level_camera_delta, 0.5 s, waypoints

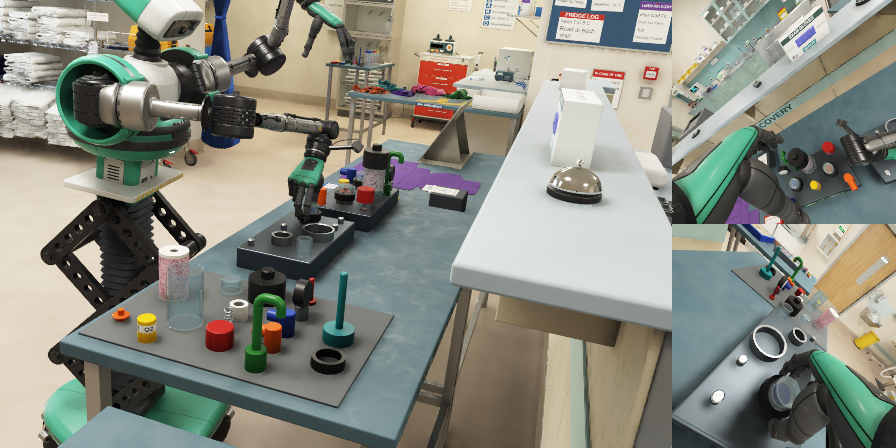R -28 501 1531, -1 100 0, -32 0 -95, 57, tips 11 10 124, 23 84 125, 5 81 125, -10 42 57, -22 42 52. L -14 128 1756, 0 100 0, -98 0 21, 96, tips 15 12 123, 21 -106 124, 4 -106 125, -13 -107 122, -28 -104 102. Base. Camera 575, 3 33 95, 100 -8 0

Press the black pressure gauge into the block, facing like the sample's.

R501463491499490500513t504494500i500505500m500507500r500498506l501498506 L500500500 B500500500
